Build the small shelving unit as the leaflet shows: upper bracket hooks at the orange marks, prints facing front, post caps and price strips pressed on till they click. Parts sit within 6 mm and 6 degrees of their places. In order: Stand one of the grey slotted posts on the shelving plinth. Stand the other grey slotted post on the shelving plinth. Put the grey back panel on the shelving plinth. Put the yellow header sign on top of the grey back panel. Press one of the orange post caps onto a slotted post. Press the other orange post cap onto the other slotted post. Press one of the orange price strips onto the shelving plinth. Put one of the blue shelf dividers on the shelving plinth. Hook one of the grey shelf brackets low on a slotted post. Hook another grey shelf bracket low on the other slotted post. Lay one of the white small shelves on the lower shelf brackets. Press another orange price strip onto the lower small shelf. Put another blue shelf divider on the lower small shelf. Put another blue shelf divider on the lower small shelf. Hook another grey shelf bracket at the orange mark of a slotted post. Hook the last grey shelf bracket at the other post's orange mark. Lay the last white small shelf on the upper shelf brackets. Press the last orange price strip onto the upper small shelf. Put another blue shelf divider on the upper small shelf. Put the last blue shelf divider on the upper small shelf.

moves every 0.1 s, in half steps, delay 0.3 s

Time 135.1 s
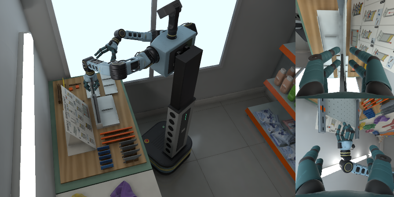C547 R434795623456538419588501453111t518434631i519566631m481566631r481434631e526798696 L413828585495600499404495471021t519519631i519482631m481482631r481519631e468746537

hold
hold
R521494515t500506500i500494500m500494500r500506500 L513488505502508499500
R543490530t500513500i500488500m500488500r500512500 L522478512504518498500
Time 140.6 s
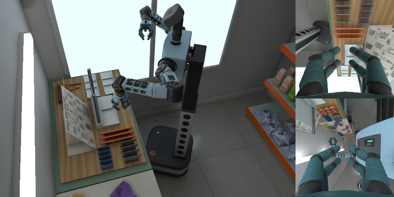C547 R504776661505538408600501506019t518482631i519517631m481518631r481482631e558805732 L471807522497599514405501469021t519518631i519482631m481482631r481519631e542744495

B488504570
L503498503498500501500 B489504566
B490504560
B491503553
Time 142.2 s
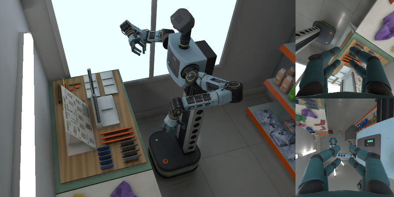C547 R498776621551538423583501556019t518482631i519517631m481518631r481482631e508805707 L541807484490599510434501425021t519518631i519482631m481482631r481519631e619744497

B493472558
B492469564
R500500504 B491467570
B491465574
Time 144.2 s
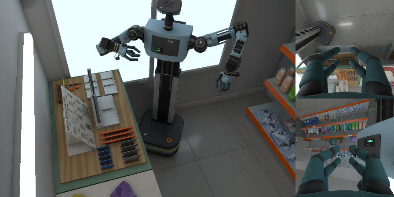C547 R491776610593538499500501600019t518482631i519518631m481518631r481482631e426805666 L628807568487599497525500403021t519518631i519482631m481482631r481519631e662744639

hold
hold
hold
hold
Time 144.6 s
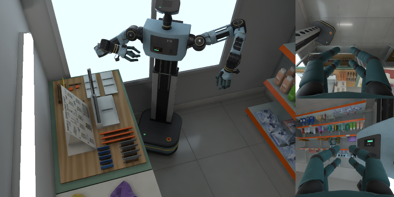C547 R491776609592538503496501600019t518482631i519518631m481518631r481482631e423805662 L630807573487599496528500404021t519518631i519482631m481482631r481519631e660744647

hold
R499502503 L499500503
R499508503e500508500 L499508503e500508500
R501518502e500520500 L501518502e500520500
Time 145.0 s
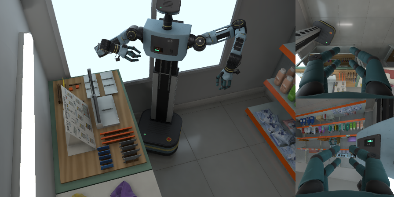C547 R491776608592538503497501600019t518482631i519518631m481518631r481482631e423805662 L630807572487599497528500404021t519518631i519482631m481482631r481519631e660744647

R502530504e500532500 L502530504e500534500
R500542504e500544500 L502542504e500544500
R500554504e501554502 L499554503e500550500
R499566503e504562505 L499566503e499556498
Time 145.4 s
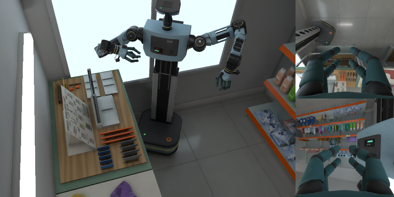C547 R491778608592538503497501600019t518482631i519518631m481518631r481482631e423807662 L630809572487599497528500404021t519518631i519482631m481482631r481519631e660745647

R499566503e504562505 L499566503e501556497
R499560503e501558502 L499558503e500554500
R501558502e501556502 L501556502e500556500
R502554504e499554498 L501552502e500556500
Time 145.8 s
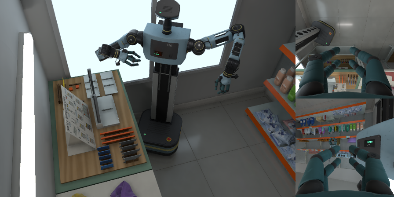C547 R491787609592538503497501600019t518482631i519517631m481518631r481482631e424815662 L630818572487599497528500404021t519518631i519482631m481482631r481519631e660753647

R500554504e499554498 L501554502e500556500
R500554504e500556500 L499554503e500556500
R499552503e499554498 L500554504e501556502
R499554503e500554500 L500554504e500556500
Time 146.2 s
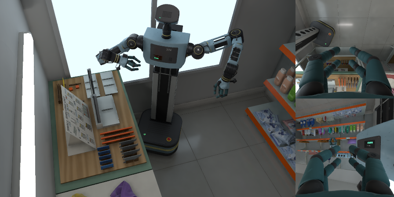C547 R491797608592538503497501600019t518482631i519518631m481518631r481482631e424824663 L630828572487599497528500404021t519518631i519482631m481482631r481519631e660762647

R499552503e499554498 L501552502e500554500
R501554502e500554500 L501552502e500554500
R501554502e500554500 L501554502e500554500
R501554502e500554500 L499554503e500554500
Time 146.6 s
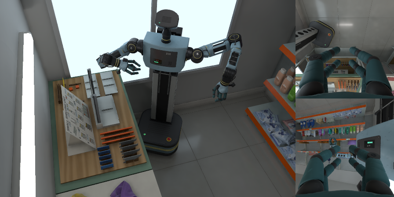C547 R491806609592538503497501600019t518482631i519517631m481518631r481482631e424833663 L630837572487599497528500404021t519518631i519482631m481482631r481519631e660771647

R500554504e500554500 L499554503e500554500
R500552504e500554500 L499552503e500554500
R499552503e500554500 L499550503e500554500
R499550503e499552498 L501550502e500554500
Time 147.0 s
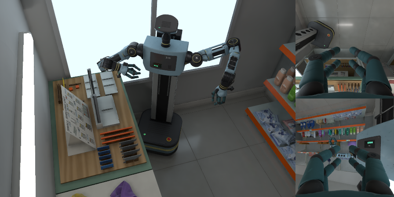C547 R491815608592538503497501600019t518482631i519518631m481518631r481482631e424842663 L630846572487599497528500404021t519518631i519482631m481482631r481519631e660780647

R501552502e499554498 L501552502e500554500
R501552502e499554498 L501552502e500554500
R501548502e497550497 L499548503e499554503
R499538503e496544495 L499538503e499550503
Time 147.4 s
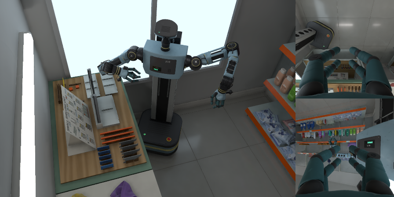C547 R491823609592538503497501600019t518482631i519518631m481518631r481482631e424851663 L630854572487599497528500404021t519518631i519482631m481482631r481519631e660789647

R499526503e497530497 L500526504e499536503
hold
hold
hold
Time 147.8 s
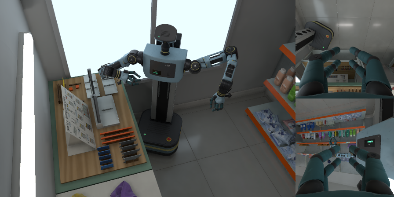C547 R491831608592538503497501600019t518482631i519518631m481518631r481482631e424859662 L630862572487599496528500404021t519518631i519482631m481482631r481519631e660798647

hold
hold
Re485476517
Re467440540
R500500504e457406557
